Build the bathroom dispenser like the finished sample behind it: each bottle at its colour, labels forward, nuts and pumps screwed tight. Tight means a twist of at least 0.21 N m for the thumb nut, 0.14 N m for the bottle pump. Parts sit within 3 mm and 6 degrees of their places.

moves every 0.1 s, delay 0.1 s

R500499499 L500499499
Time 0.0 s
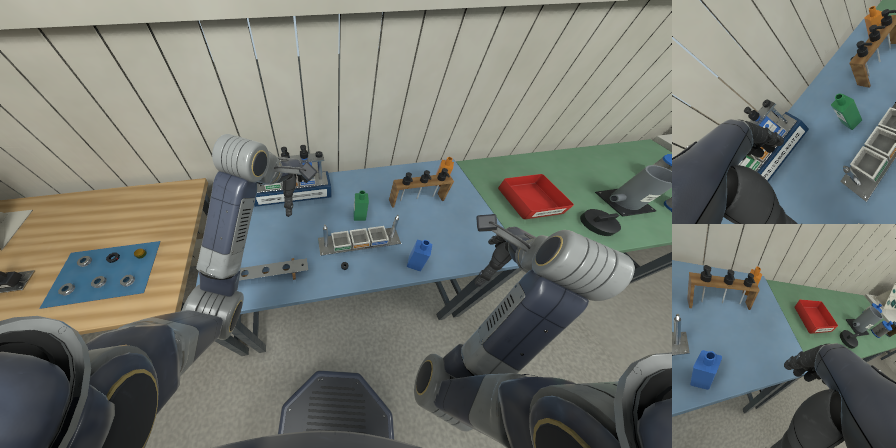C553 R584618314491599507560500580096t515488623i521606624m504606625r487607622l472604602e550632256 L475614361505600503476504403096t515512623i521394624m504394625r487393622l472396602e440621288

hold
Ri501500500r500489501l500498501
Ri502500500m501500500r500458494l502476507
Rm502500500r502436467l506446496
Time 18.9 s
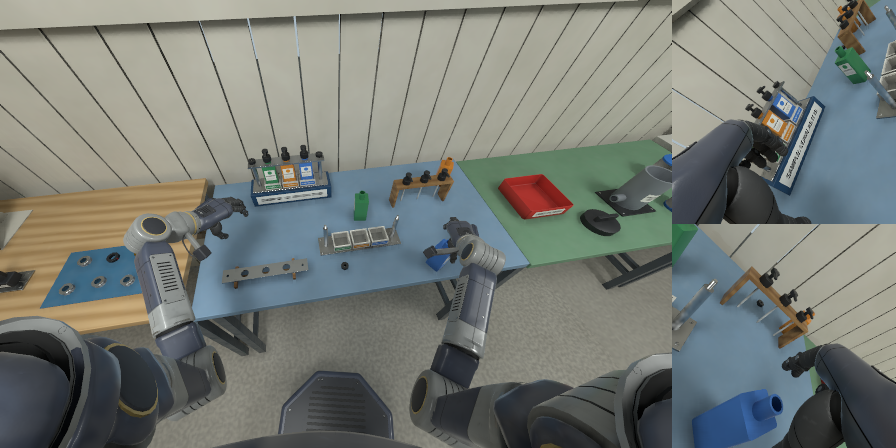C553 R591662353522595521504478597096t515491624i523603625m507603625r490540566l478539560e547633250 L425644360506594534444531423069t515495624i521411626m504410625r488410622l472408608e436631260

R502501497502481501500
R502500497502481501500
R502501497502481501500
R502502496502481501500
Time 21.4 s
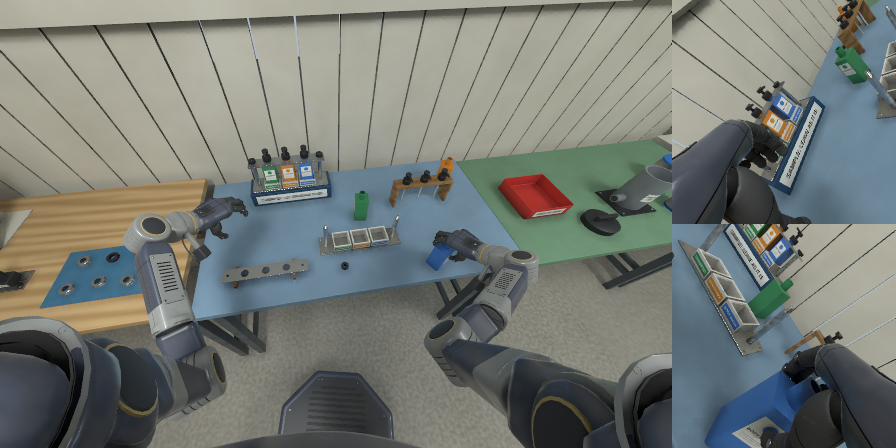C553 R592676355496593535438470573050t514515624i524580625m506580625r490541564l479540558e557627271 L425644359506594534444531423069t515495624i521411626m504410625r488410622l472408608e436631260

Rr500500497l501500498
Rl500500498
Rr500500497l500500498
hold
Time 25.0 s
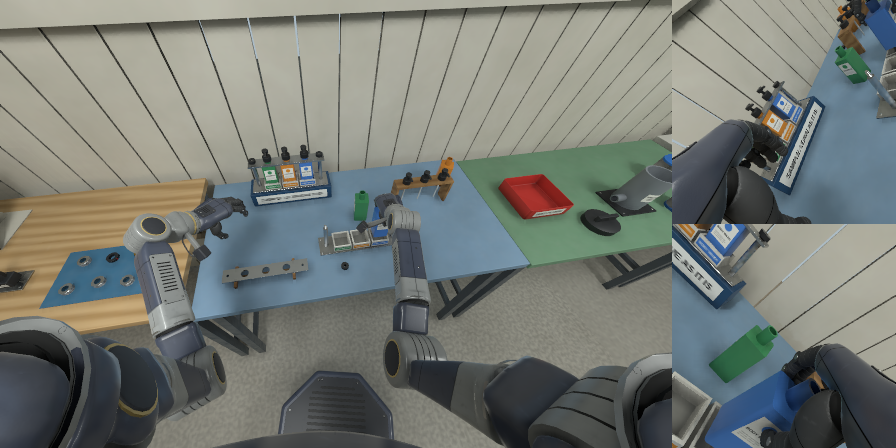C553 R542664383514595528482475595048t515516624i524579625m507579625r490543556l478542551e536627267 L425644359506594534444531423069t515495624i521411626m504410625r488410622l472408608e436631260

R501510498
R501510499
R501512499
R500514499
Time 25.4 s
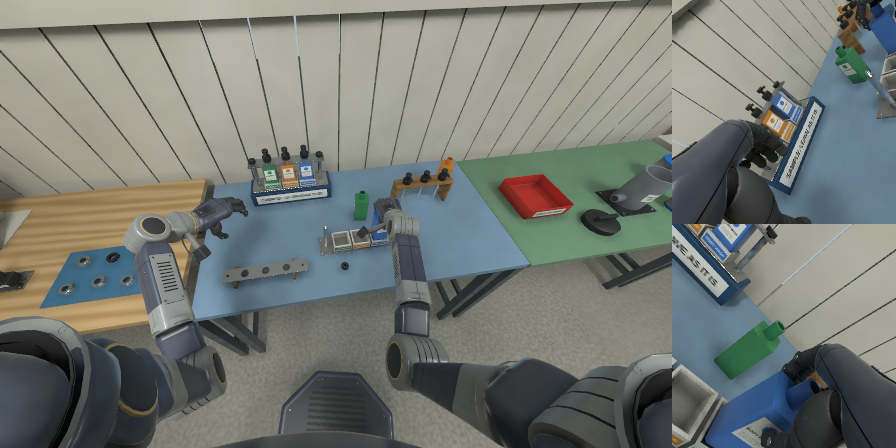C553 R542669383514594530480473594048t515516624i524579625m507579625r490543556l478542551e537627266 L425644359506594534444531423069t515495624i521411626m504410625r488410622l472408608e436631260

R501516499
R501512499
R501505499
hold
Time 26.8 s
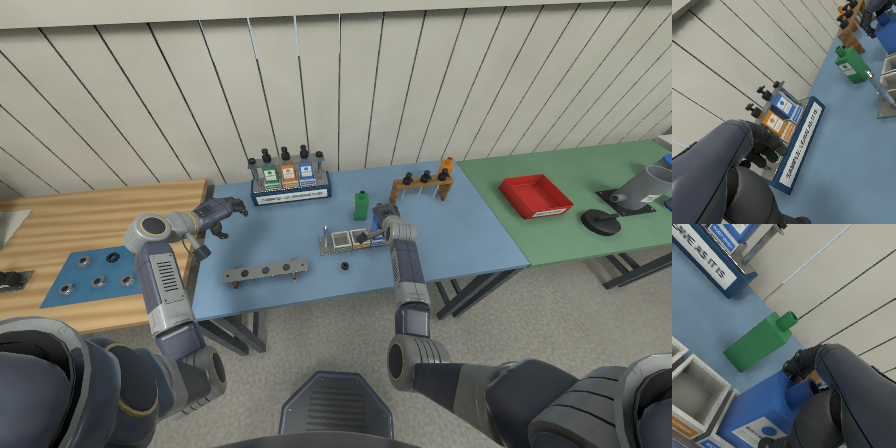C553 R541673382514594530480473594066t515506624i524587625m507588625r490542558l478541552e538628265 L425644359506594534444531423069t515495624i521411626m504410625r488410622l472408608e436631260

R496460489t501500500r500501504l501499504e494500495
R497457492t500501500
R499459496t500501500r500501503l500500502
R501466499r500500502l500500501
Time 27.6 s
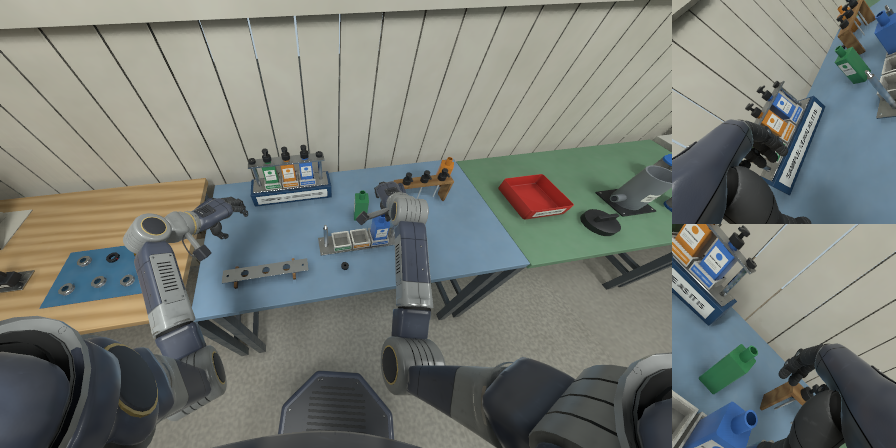C553 R540646378514594530480473594070t515504624i524589625m507589625r490541565l479539559e535627265 L425644359506594534444531423069t515495624i521411626m504410625r488410622l472408608e436631260

hold
Rr500500501 B502498501
B507492504
B515484509
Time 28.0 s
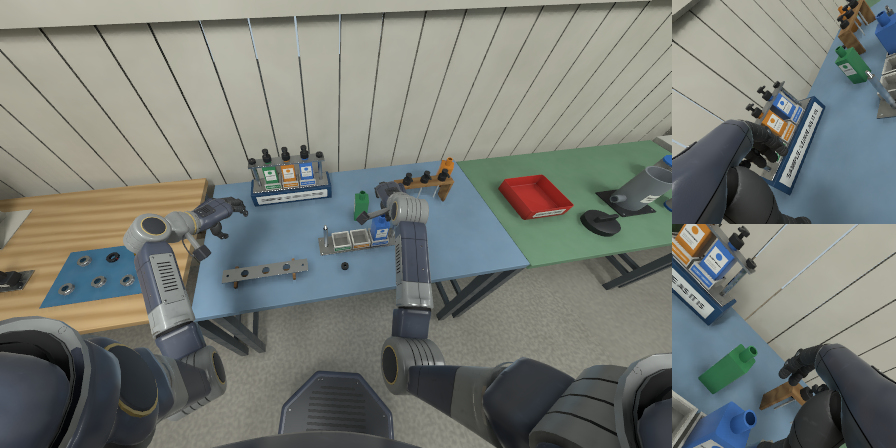C553 R540646378514594530480473594070t515504624i524589625m507589625r490540566l479539559e535627265 L426644360506594534444531424069t515495624i521411626m504410625r488410622l472408608e436631260

B523476514
B530468518
B535462521
B540458524
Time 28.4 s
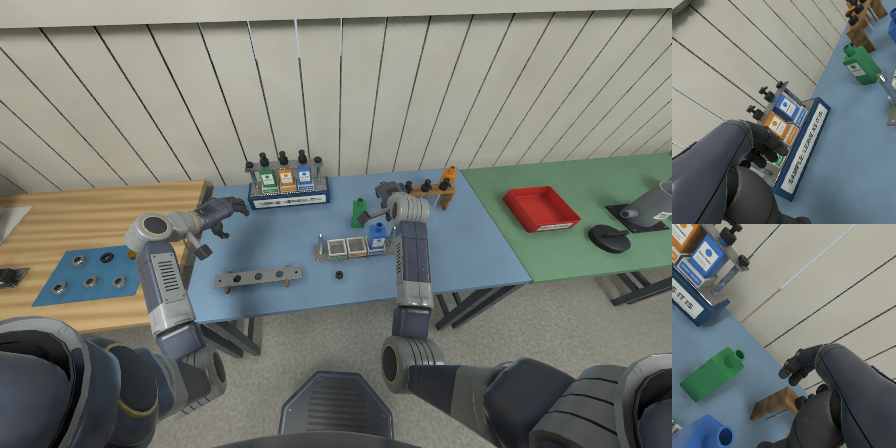C553 R541646379514594530480473594070t515504624i524589625m507589625r490540566l479539559e534627264 L426644360506594534444531424069t515495624i521411626m504410625r488410622l472408608e435631259

R500499499 B543456526
B544454527
B543454527
B542456525
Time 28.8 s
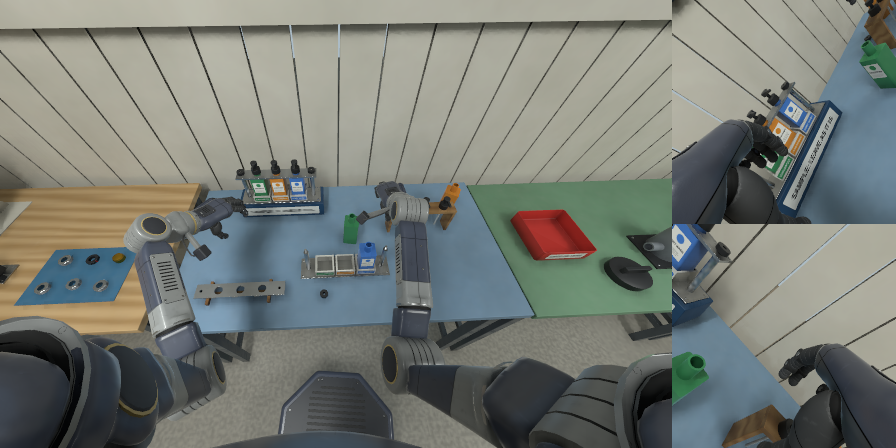C553 R540646378514594530480473594070t515504624i524589625m507589625r490540566l479539559e532627263 L425644360506594534444531423069t515495624i521411626m504410625r488410622l472408608e433631258

B539459523
B534464521
B528470518
B522477513
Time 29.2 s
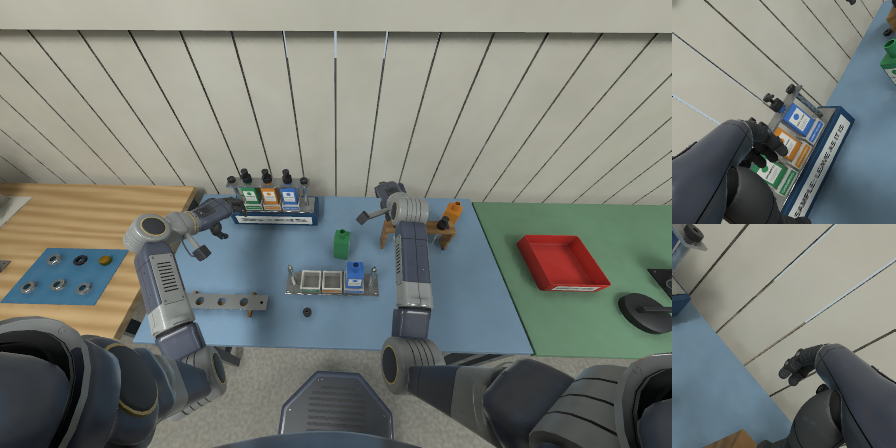C553 R539646378514595530481473594070t515504624i524589625m507589625r490540566l479539559e533627264 L425644359505594534443531423069t515495624i521411626m504410625r488410622l472408608e434631259

B514485509
B506493504
hold
hold
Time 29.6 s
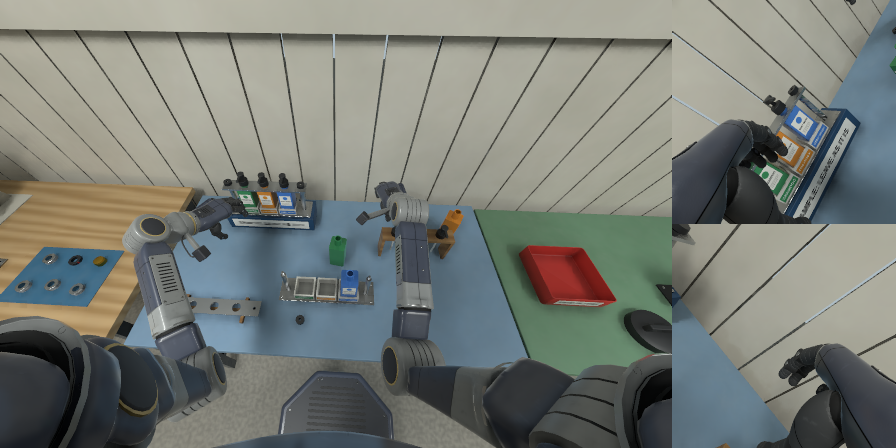C553 R539646377514595530480473594070t515504624i524589625m507589625r490540566l479539559e534627264 L425643359505594534443531423069t515495624i521411626m504410625r488410622l472408608e435631258

hold
hold
hold
hold
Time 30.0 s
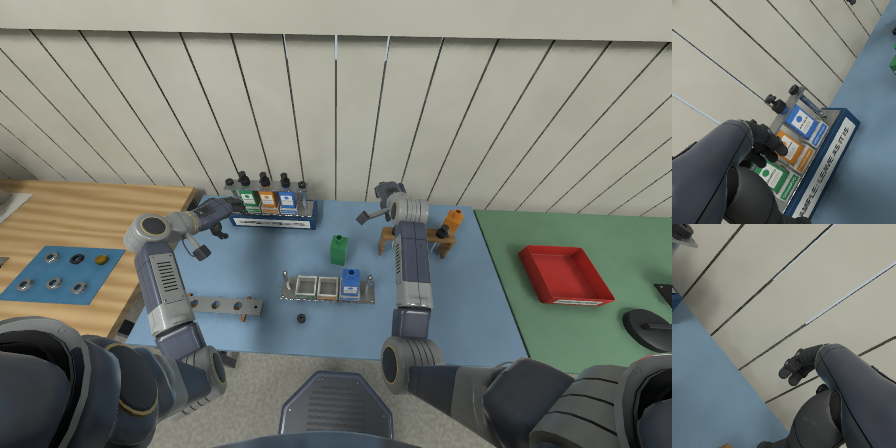C553 R540646378514594530480473594070t515504624i524589625m507589625r490540566l479539559e535627265 L425644360506594534444531423069t515495624i521411626m504410625r488410622l472408608e436631260

hold
hold
hold
hold
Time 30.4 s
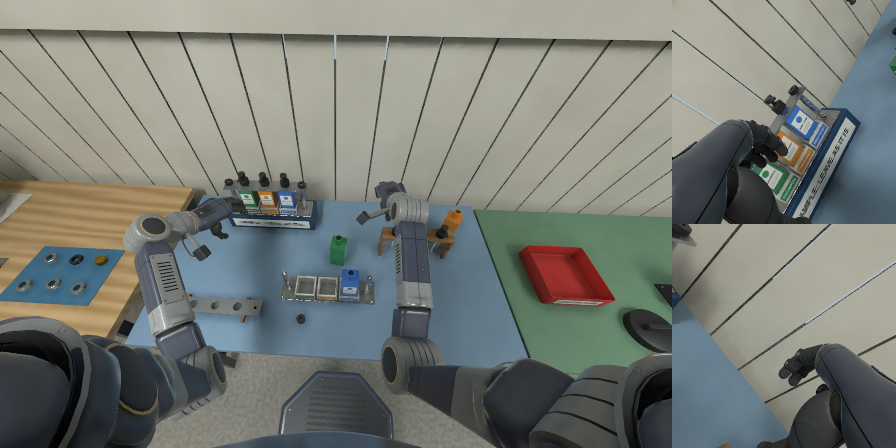C553 R540646378514594530480473594070t515504624i524589625m507589625r490540566l479539559e535627265 L425644359506594534444531423069t515495624i521411626m504410625r488410622l472408608e436631260

Lt500502500i500498500
Lt500506500i501493500m500496500r500510499l501505501
Lt500512500i502487500m501490501r501537484l503527501
Lt500514499i502487499m502486500r502548460l507550483
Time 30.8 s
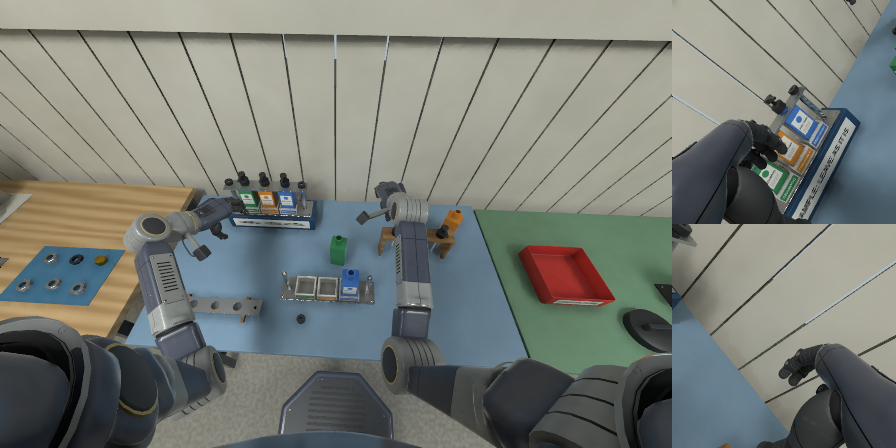C553 R540646378514594530480473594070t515504624i524589625m507589625r490540566l479539559e535627265 L425644359506594534444531423077t515499625i522406626m504408625r488416621l473412609e436631260

Lt500511498i502494499m502488499r502536452l506546459
Li501496499m501493499r502514465l503523454
Lr501502485l500503468
hold
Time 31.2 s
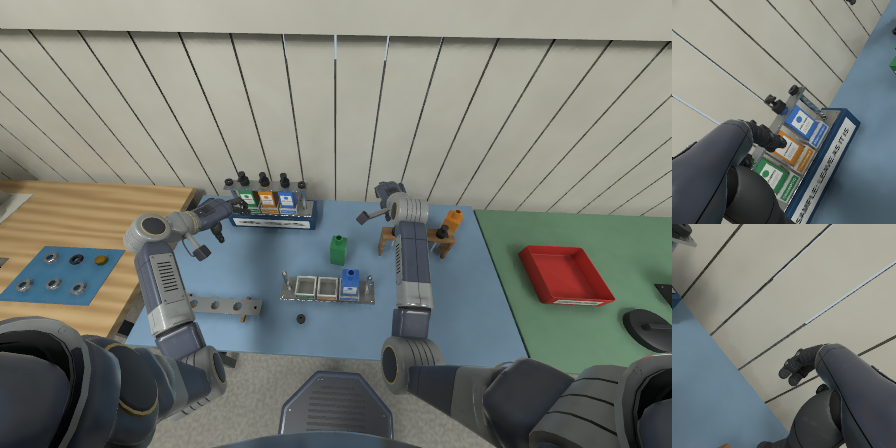C553 R540646378514594530480473594070t515504624i524589625m507589625r490540566l479539559e535627265 L425644359506594534444531423096t515512623i523398626m506394625r490460572l479462567e436631260

Lr500499495l500500496
hold
Lr500500498
Lr500500499
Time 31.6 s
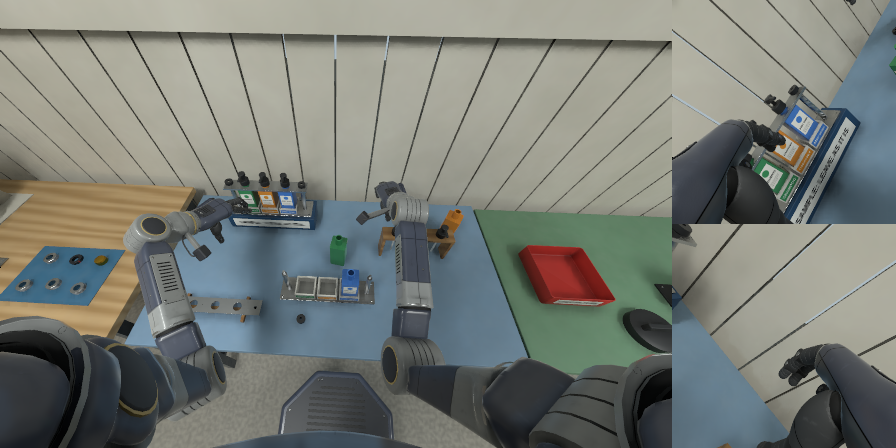C553 R540646378514594530480473594070t515504624i524589625m507589625r490540566l479539559e535627265 L425644359506594534444531423096t515512623i524395625m506394625r490460567l478461560e436631260

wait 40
R508494487500497500500 L516499499500505501500t500497501i500502500m500503500
R517488475500493500500 L532500498500510502500
R524486465500489501500 L545501497500513503500m500502500
R528486458500485501500 L553502498500516503500
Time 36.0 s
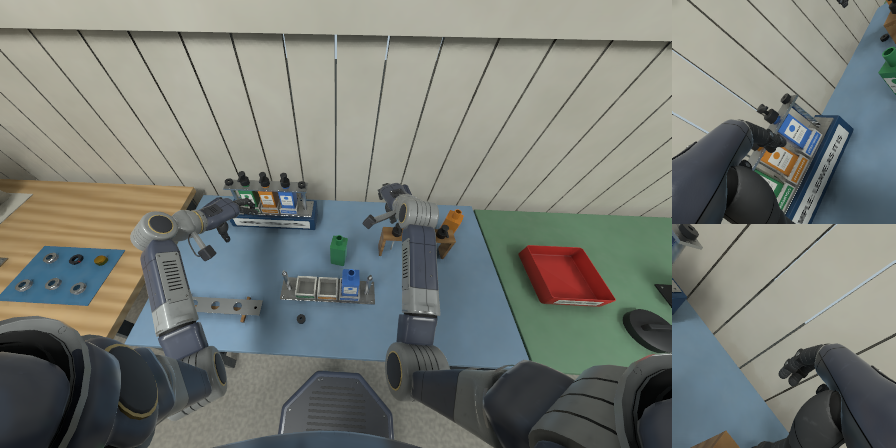C553 R543643373513594530476473593070t515504624i524589625m507589625r490540566l479539559e538629261 L432644359507594533438530428096t515510623i523400626m506396625r490460566l478461560e437632259

R529489457500483500500 L554504498501518503500
R528492458501482500500 L551507498501519503500
R526496460501481501500 L549509499501519503500
R525500461500481501500 L547510499502519503500
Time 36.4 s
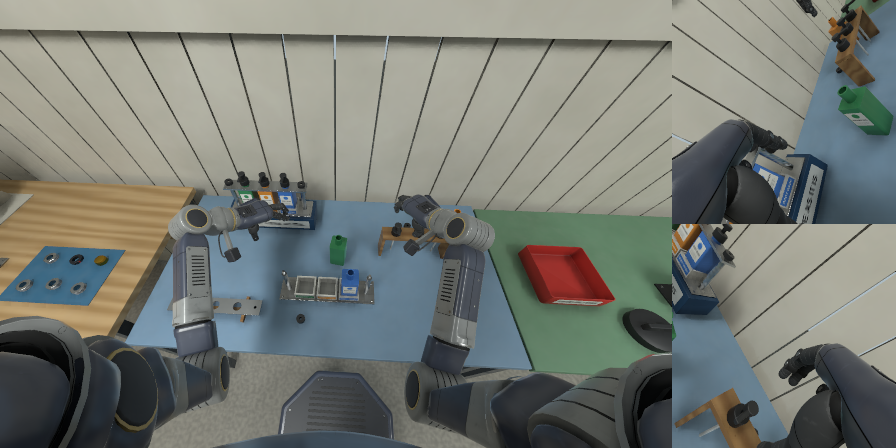C553 R554639355505594534454472584070t515504624i524589625m507589625r490540566l479539559e545632253 L455646359511594532419527447095t515509624i523401626m506397625r490460566l478461560e437632261

R526504461499482501500 L545511498502518503500
R526509460500483501500 L544511498501518502500
R522511466500486500500 L544511498501519502500
R516511475499491500500 L543512498502519503500
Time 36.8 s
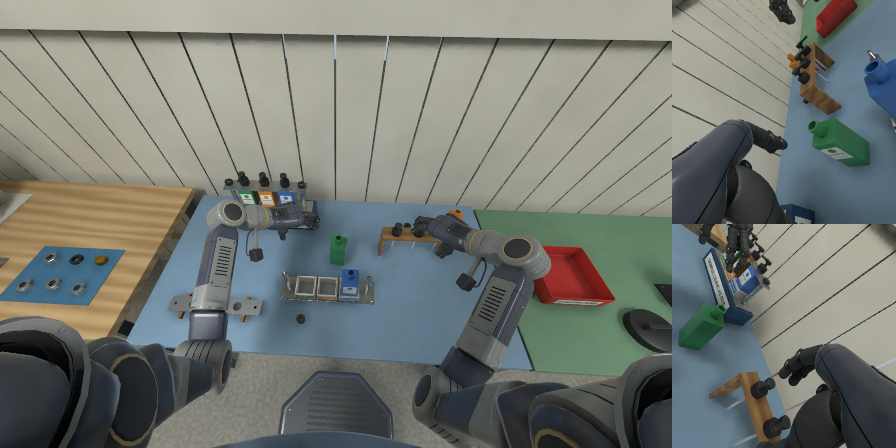C553 R565640338495594534433471569070t515504624i524589625m507589625r490540566l479539559e549633250 L476651358515594530407523473095t515509624i523401626m506397625r490460566l478461560e438630266

R508506487499495501500 L539513499502518503500
L535514499502518502500
R500500499500500500500 L528515499502518502500
L521515499502517502500
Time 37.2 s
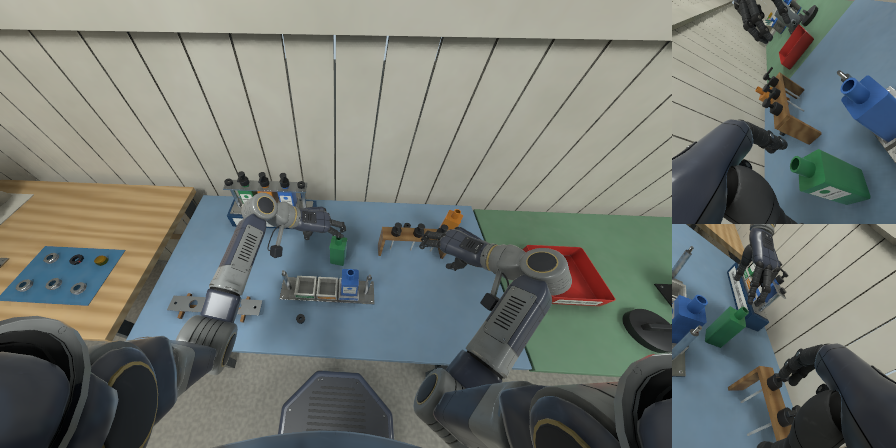C553 R569643332491594533428471563070t515504624i524589625m507589625r490540566l479539559e549633250 L493657358519594527402519502095t515509624i523401626m506397625r490460566l478461560e438627276

L513513498502514502500
L505511498502511501500
L501506499501506500500
hold
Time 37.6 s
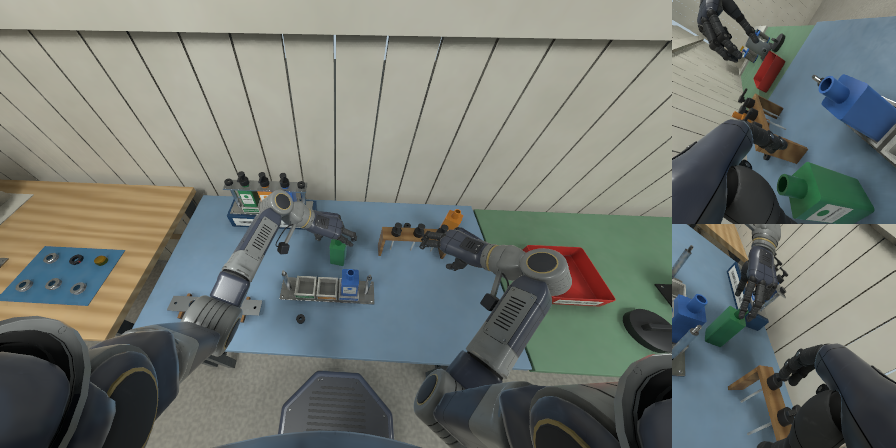C553 R569643332491594533428471563070t515504624i524589625m507589625r490540566l479539559e549633249 L500664358522594525404516525095t515509624i523401626m506397625r490460566l478461560e439623283

hold
hold
hold
L501507501t500490501i500503499m500509500
L503514503t500486501i500506499m500512500
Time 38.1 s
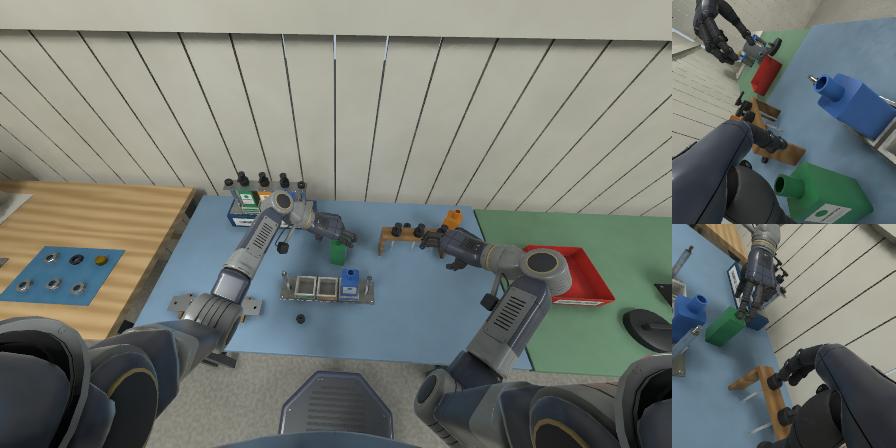C553 R569643332491594533428471563070t515504624i524589625m507589625r490540566l479539559e549633249 L500664358522594525405516525095t515509624i523401626m506397625r490460566l478461560e440623283

L503517504m500512500
L503517504t500491499i501508499m500512500
L504517503t500491499i501510499m500512500
L504515503t500489500i500511500m500512500
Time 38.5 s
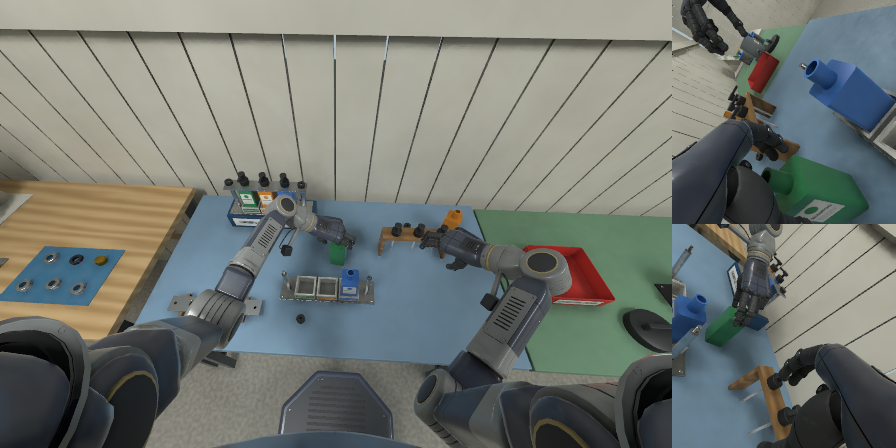C553 R569643332491594533428471563070t515504624i524589625m507589625r490540566l479539559e549633249 L502671360522594525405516525070t515495625i523409626m506411625r490460566l478461560e441622285

L502509501t500488500i500512500m500512500
Lt500498500i500502500m500501500
L499507498t501489499i499504500m500504499r500500501l501499498
Lt502476496i499509499m500510497r500500498
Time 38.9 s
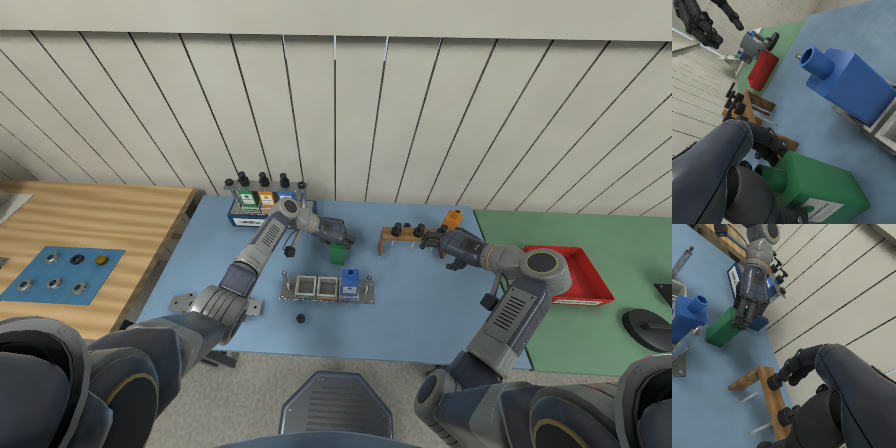C553 R569643332491594534428471563070t515504624i524589625m507589625r490540566l479539559e549633250 L503674362523594526405516525051t515487624i524421625m506421626r490459564l478461560e442622287

Lt503468492i499514498m500515496l501500497
Lt502469492r500500497l501500497
Lt502467491i499517497m500518495
Lr500500497l500500498
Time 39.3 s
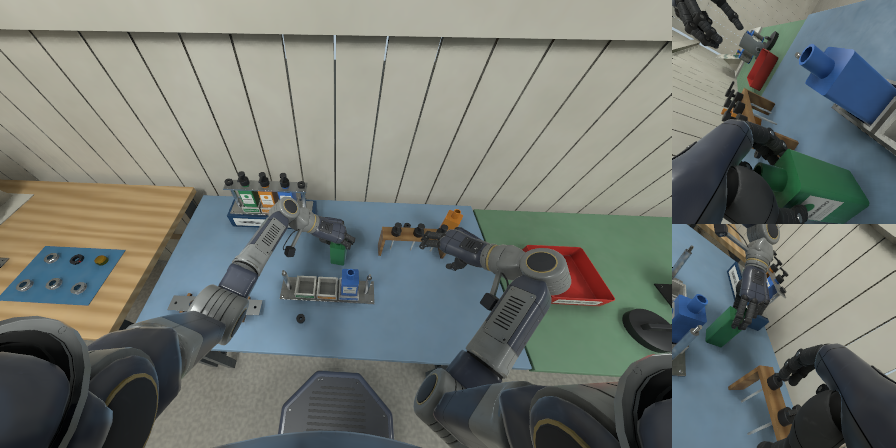C553 R569643332491594533428471563070t515504624i524589625m507589625r490540566l479539559e549633250 L503674362522594526405516525047t516484624i524422625m506422625r490459560l479460556e442622287

Lm499518495r500499497l500500498
Ll500500498
hold
Lr499499498l500499498
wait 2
L500494497500497501500l500499499
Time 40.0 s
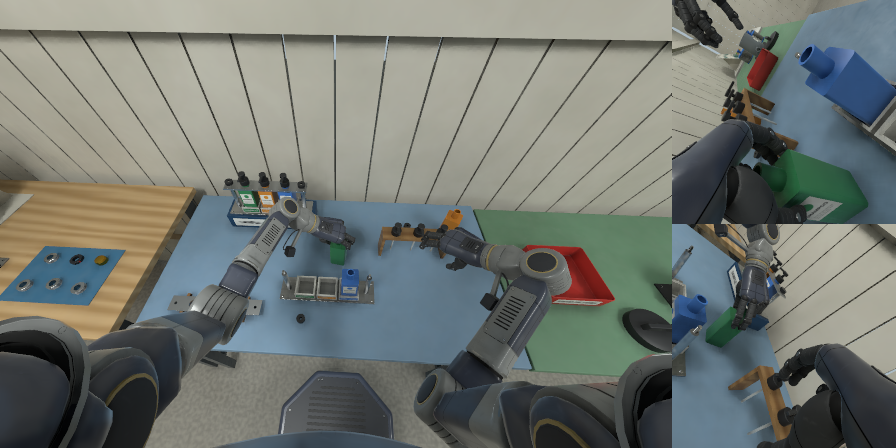C553 R569643332491594533428471563070t515504624i524589625m507589625r490540566l479539559e549633250 L503674362523594525405516525046t515483624i524422625m506422625r490457556l478460552e442622287

L500483497500494501500
L500479499500489500500e494506489
L500483498500485500500
L499486496500483500500
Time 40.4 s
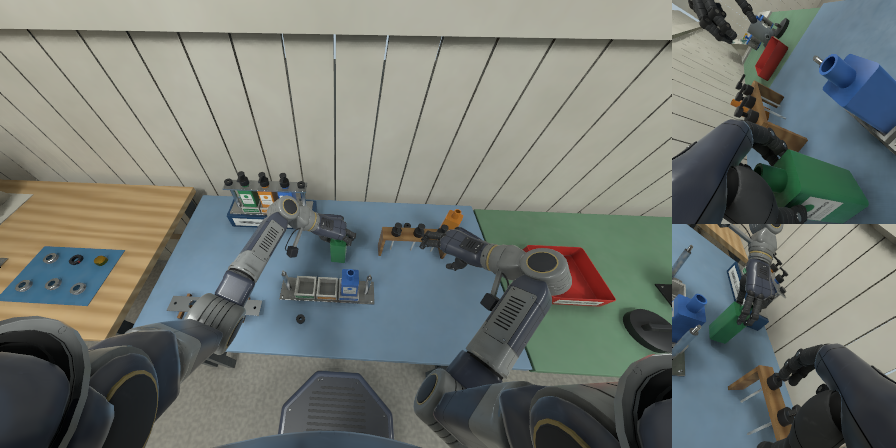C553 R569643332491594533428471563070t515504624i524589625m507589625r490540566l479539559e549633249 L503668361518594528402515512046t515484624i524423625m506422625r490457556l478459552e441624283

L497488494500482500500
L495491493500482500500
L494493492500482500500
L492494489500482500500
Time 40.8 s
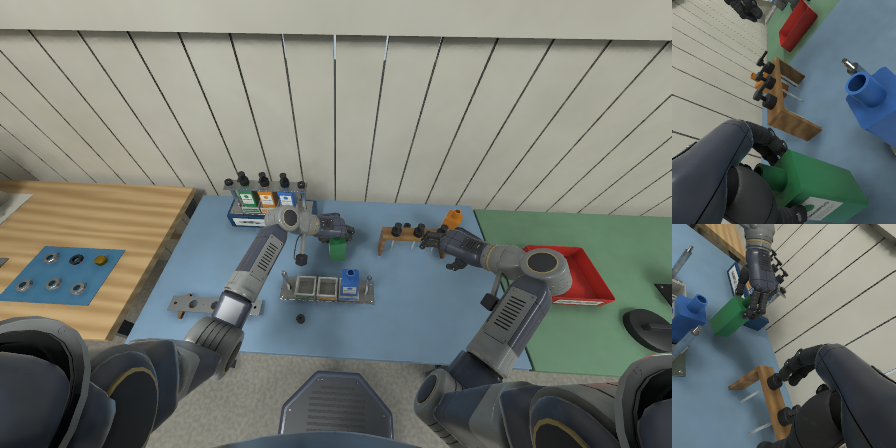C553 R569643332491594533428471563070t515504624i524589625m507589625r490540566l479539559e549633249 L501664359510594531402515485046t515484624i524423625m506422625r490457556l478459552e441628273

L491494487500483500500
L490495487501483500500
L489497487500482501500
L489497486500482501500
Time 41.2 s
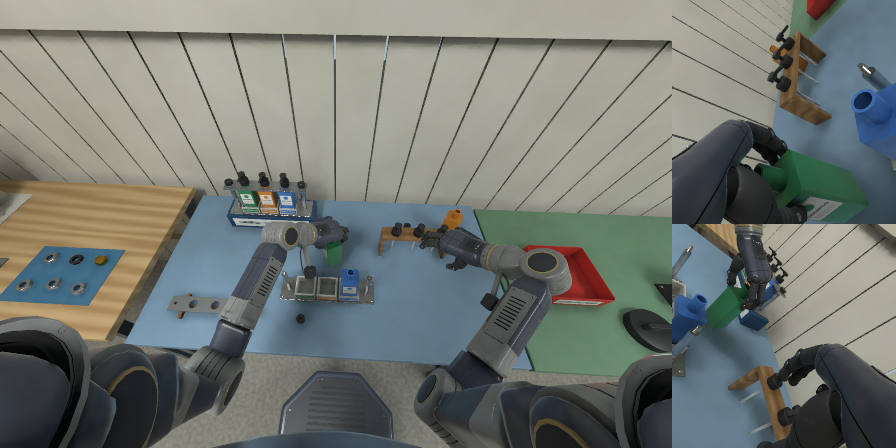C553 R569643332491594533428471563070t515504624i524589625m507589625r490540566l479539559e549633249 L497662354501594533410515459046t515484624i524423625m506422625r490457556l478459552e443632261

L489497487500482500500
L489497487500483500500
L489496486500483501500
L489496486500482501500
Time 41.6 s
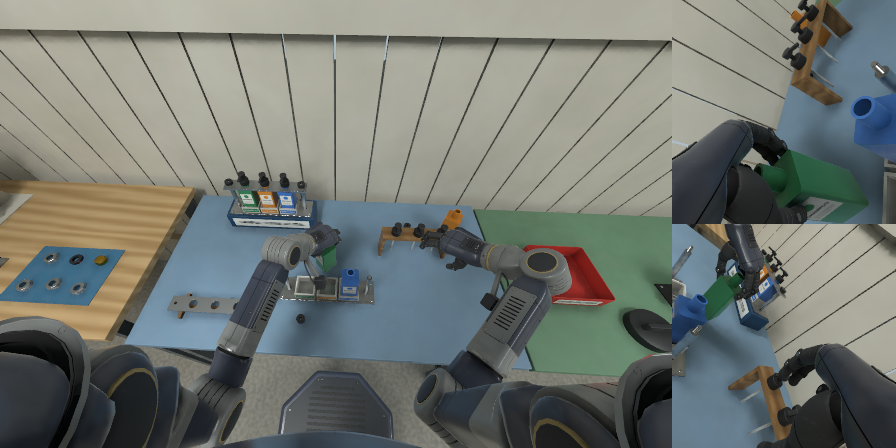C553 R569643332491594533428471563070t515504624i524589625m507589625r490540566l479539559e549633249 L490660348490594532426515434046t515484624i524423625m506422625r490457556l478459552e446634247

L489497487500482500500
L489497487500483500500
L488497486500483501500
L488498486500482501500
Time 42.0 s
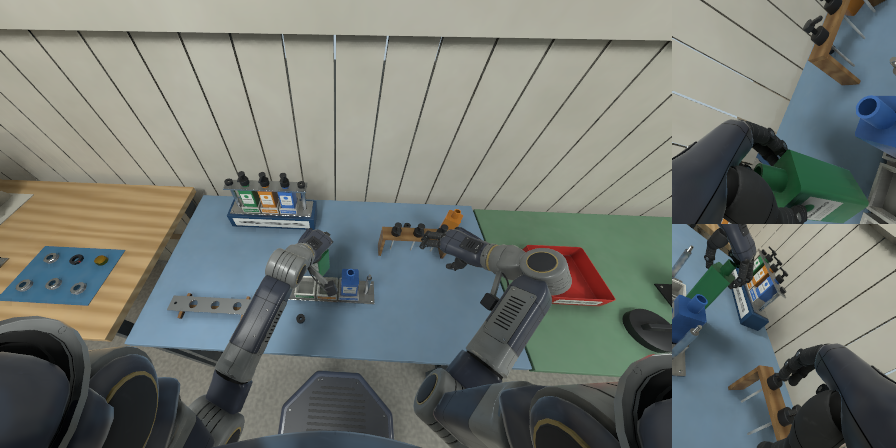C553 R569643332491594533428471563070t515504624i524589625m507589625r490540566l479539559e549633250 L486659343483594528444514419046t515484624i524423625m506422625r490457556l478459552e446634241

L489498487500482500500
L489499487500482500500
L488500487500482500500
L488503487499483500500
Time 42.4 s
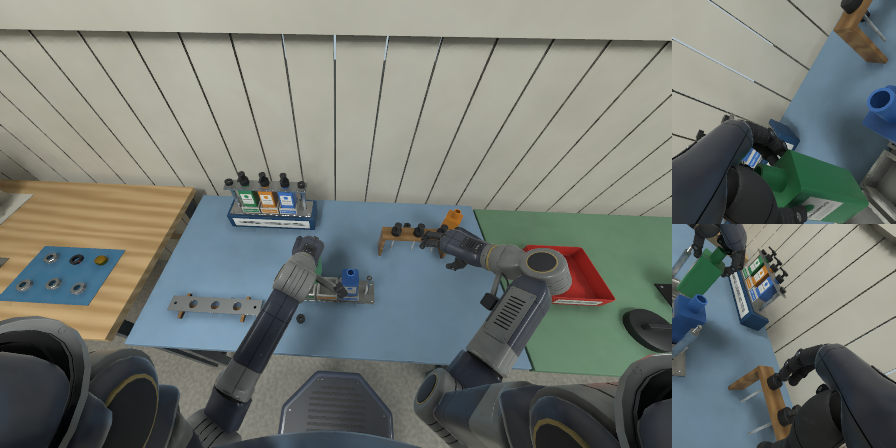C553 R569643332491594533428471563070t515504624i524589625m507589625r490540566l479539559e549633250 L480659336475594522472515405046t515484624i524423625m506422625r490457556l478459552e446633235

L489504487499484501500
L491504490500487501500
L493503492500491500500
L496502495500495500500
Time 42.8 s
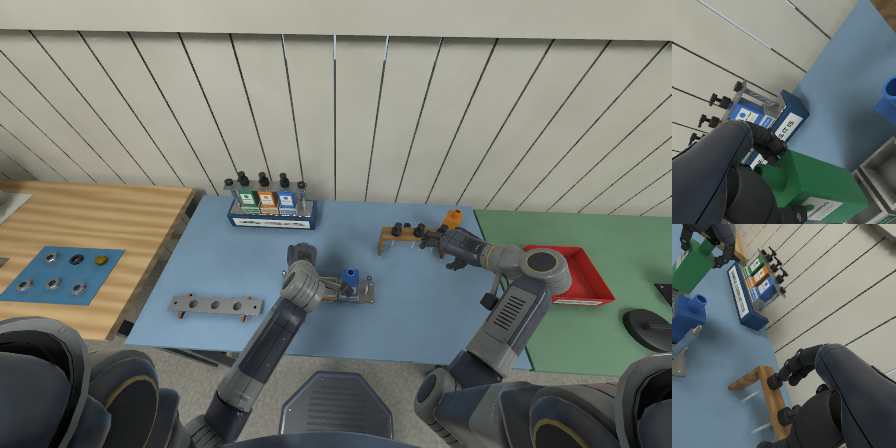C553 R569643332491594533428471563070t515504624i524589625m507589625r490540566l479539559e549633250 L476660332471594517490514402046t515484624i524423625m506422625r490457556l478459552e446633234

hold
hold
hold
L500505499
L500510498500501500500
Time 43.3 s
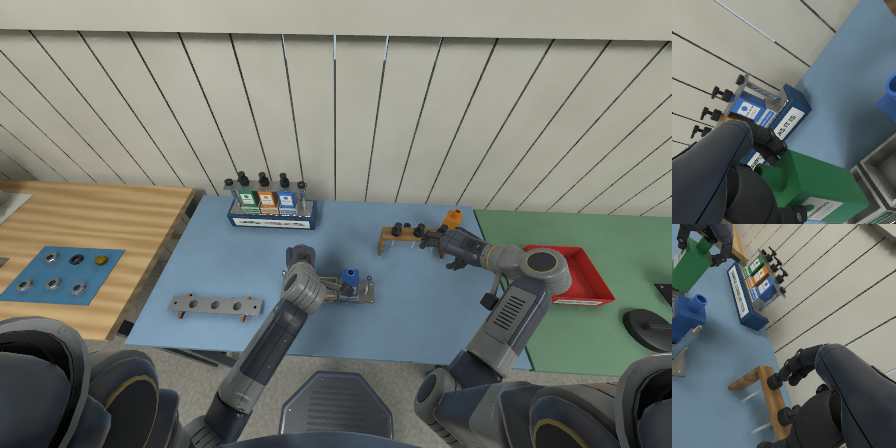C553 R569643332491594533428471563070t515504624i524589625m507589625r490540566l479539559e549633250 L475661332471594516492514401046t515484624i524423625m506422625r490457556l478459552e446633233

L500511498
L499510499
L499511500
L499513500
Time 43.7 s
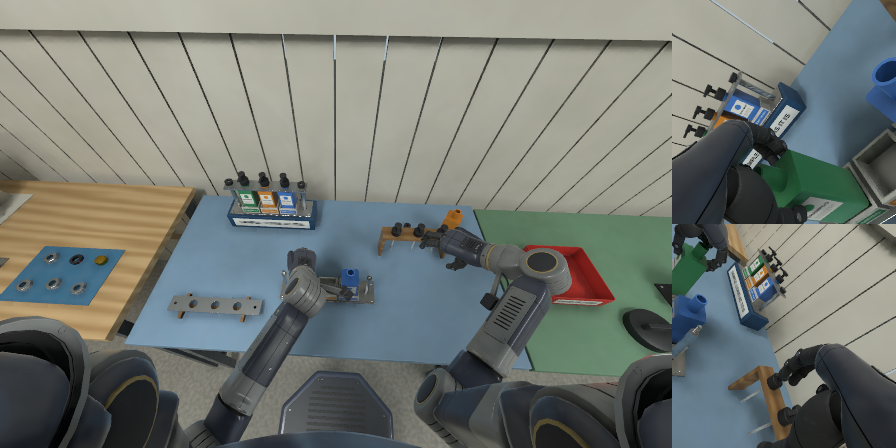C553 R569643332491594533428471563070t515504624i524589625m507589625r490540566l479539559e549633250 L475666331471594516491514401046t515484624i524423625m506422625r490457556l478459552e446632232

L500515499
L500514499
L499509498
hold
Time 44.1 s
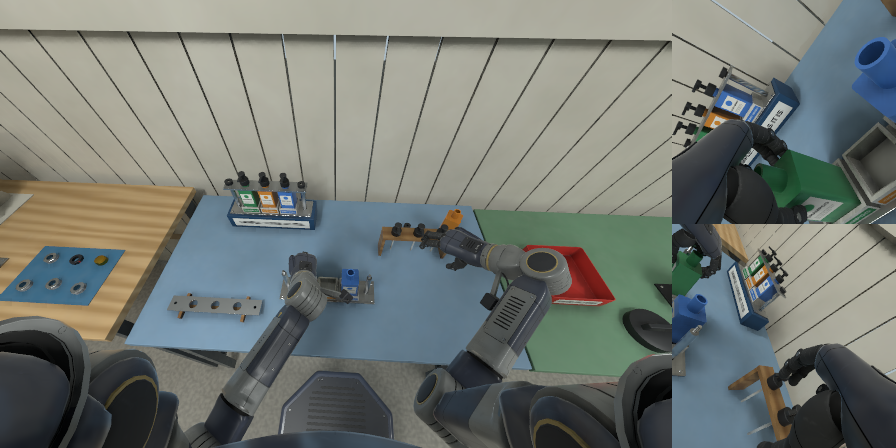C553 R569643332491594533428471563070t515504624i524589625m507589625r490540566l479539559e549633250 L475672332471594516492514401046t515484624i524423625m506422625r490457556l478459552e446632231

hold
hold
L500500500t502475494i499512498m500513497
L500501500t501491499i499504499m500505499
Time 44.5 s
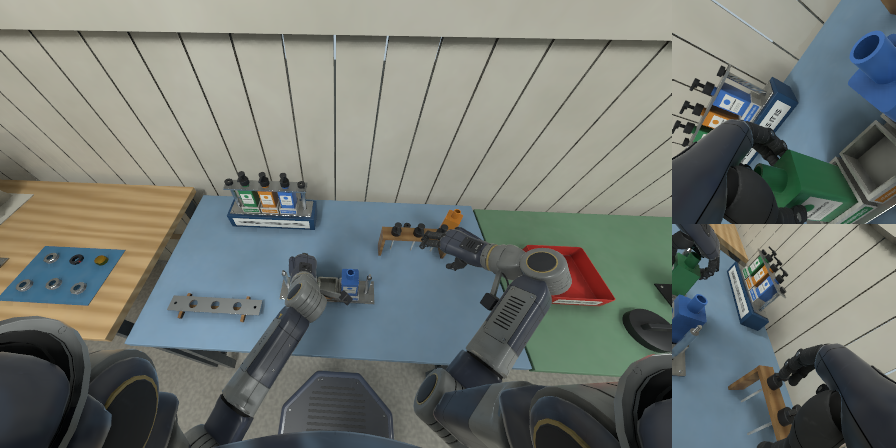C553 R569643332491594533428471563070t515504624i524589625m507589625r490540566l479539559e549633250 L475673332471594516492514401047t515484624i524423625m506422625r490457556l478459552e446632231

L500501499t500501500i500499500m500499500
Lt500502500i500498500m500498500
Lt500502500i500496500m500496500
L500498499t500503500i500496500m500496500
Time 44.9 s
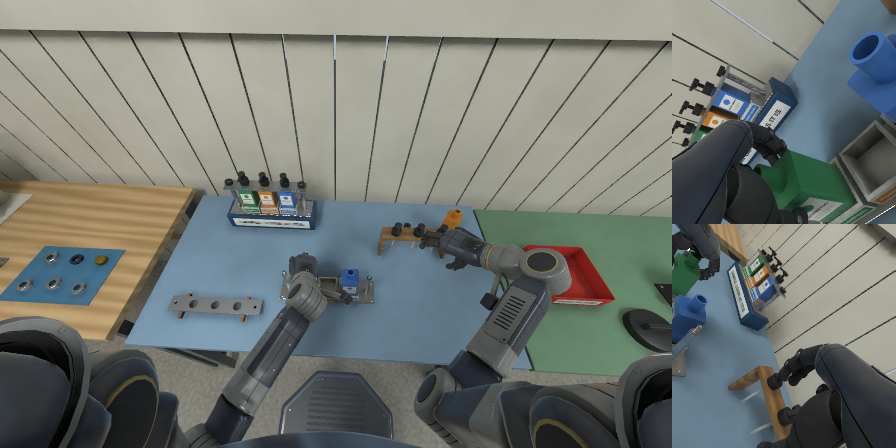C553 R569643332491594533428471563070t515504624i524589625m507589625r490540566l479539559e549633250 L475673332471594516492514401051t515487624i524421625m506420625r490457556l478459552e446632231

L504486497t500512499i500489500m500489500r500502503l500500502
L508471495t500510500i500492500m500492500r501503504l500500503
L509459493t500506500m500495500r500502506l500501503
L509451494l501503504
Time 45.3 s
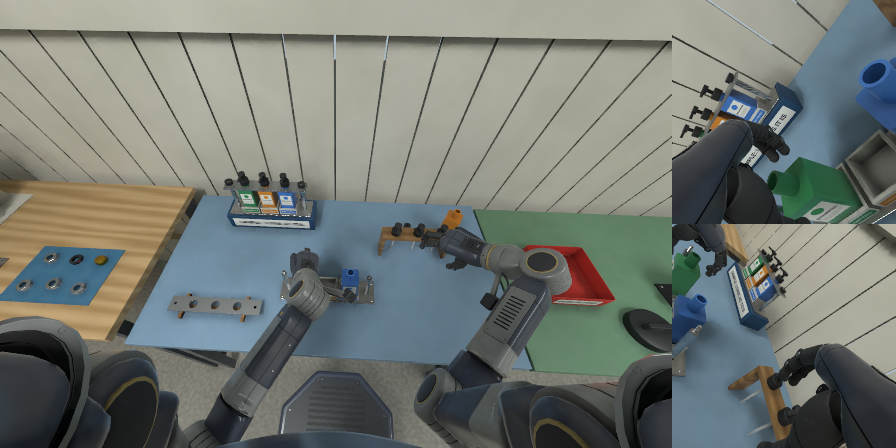C553 R569643332491594533428471563070t515504624i524589625m507589625r490540566l479539559e549633250 L478664330471594516492514401071t515497624i524411625m506411625r490460559l478459554e446632232

L505447497500500501500t500499500r500500503l501502504
L501446498r500500502l501501504
L499445499r500500502l501500502
L500445499r500500502l500500502
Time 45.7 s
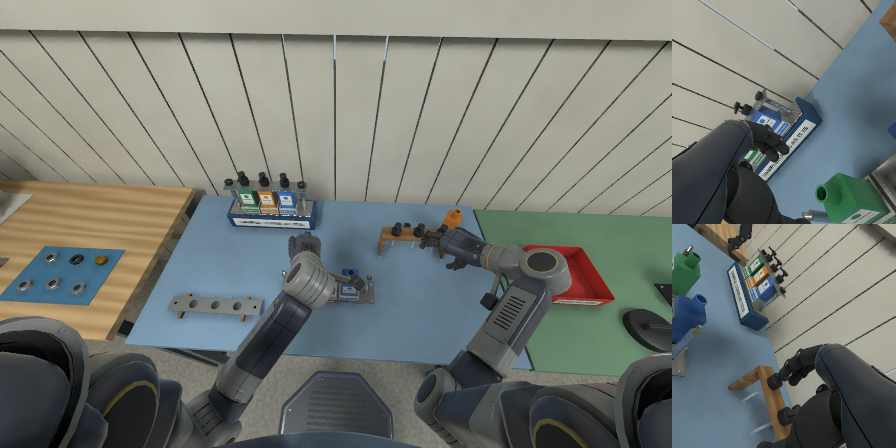C553 R569643332491594533428471563070t515504624i524589625m507589625r490540566l479539559e549633250 L480641329470594516491514401070t515496624i524411625m506411625r490460564l479461558e445634243

L500446499r500500502l500500501e501493559
L500448499
L499456500500500500500
L500467500e514489534
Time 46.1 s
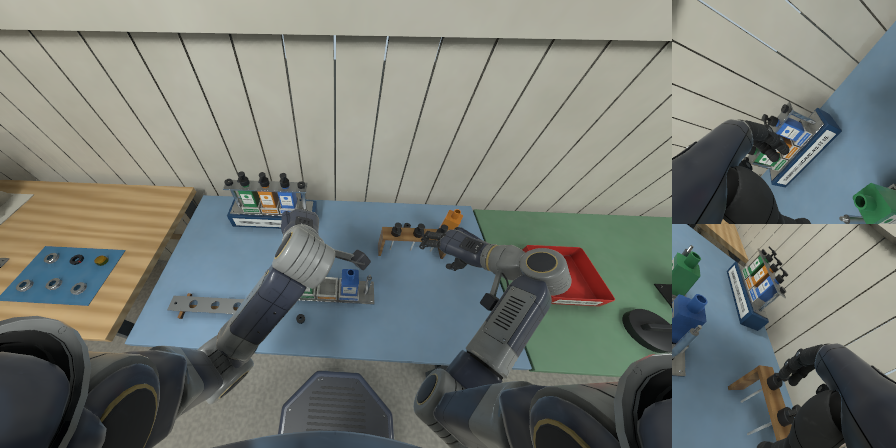C553 R569644332491594533428471563070t515504624i524589625m507589625r490540566l479539559e549633249 L480617329471594517491515402070t515496624i524411625m506411625r490460566l478461560e447630271

L499482499e513495516
Le506498505
L499498499
hold
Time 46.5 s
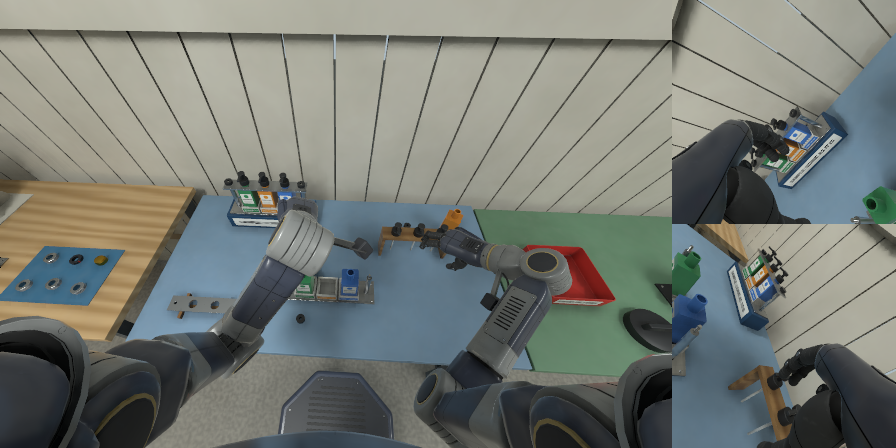C553 R569643332491594533428471563070t515504624i524589625m507589625r490540566l479539559e549633249 L480612329471594516491514401070t515496624i524411625m506411625r490460566l478461560e450628275

B501500500
B508498500
B518495499
B524494499
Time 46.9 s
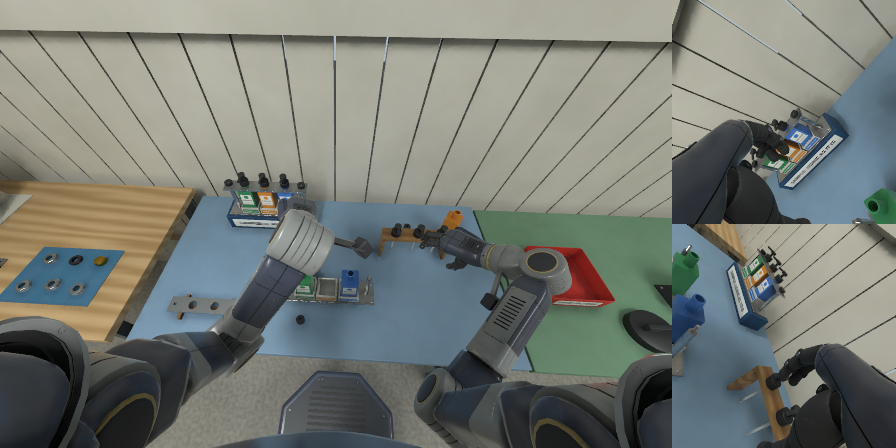C553 R569643333491594534428471563070t515504624i524589625m507589625r490540566l479539559e549633250 L480611330471594517491515402070t515496624i524411625m506411625r490460566l478461560e450628276

B519495499
B509498499
hold
hold
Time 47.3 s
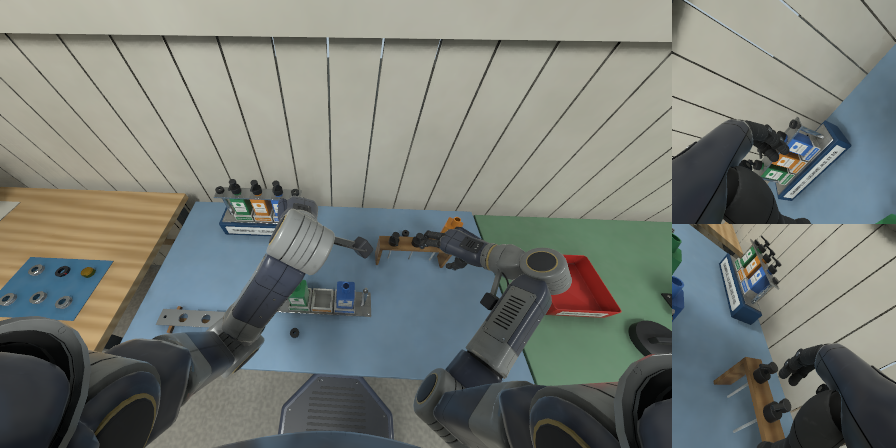C553 R569644330491594533428471563070t515504624i524589625m507589625r490540566l479539559e548633246 L480612328470594516491514401070t515496624i524411625m506411625r490460566l478461560e449628273

L497498493
hold
hold
hold
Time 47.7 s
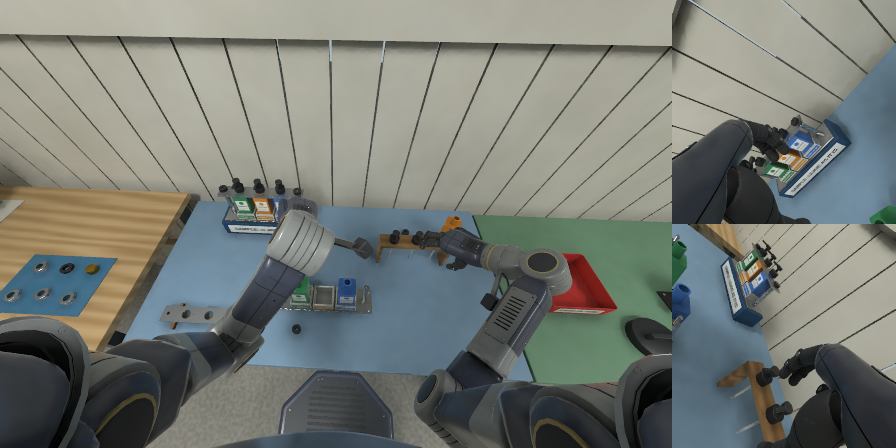C553 R569643332491594533428471563070t515504624i524589625m507589625r490540566l479539559e549633250 L480612329471594517491515401070t515496624i524411625m506411625r490460566l478461560e450628276

hold
hold
hold
R499500498 L499500498
